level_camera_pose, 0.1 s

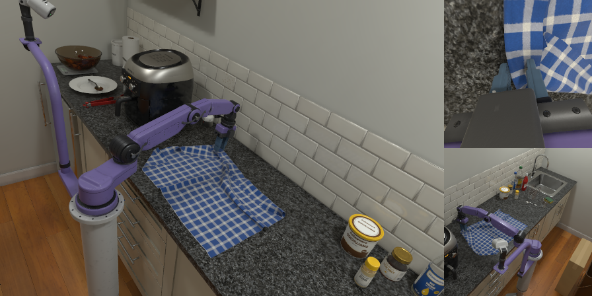R 114 785 1254, -14 98 -11, -71 -17 -69, 27. Camera 809, 9 53 84, 99 -16 0
R528696564486598489429483431027

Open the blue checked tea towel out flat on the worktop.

R528696563486598489429483432026
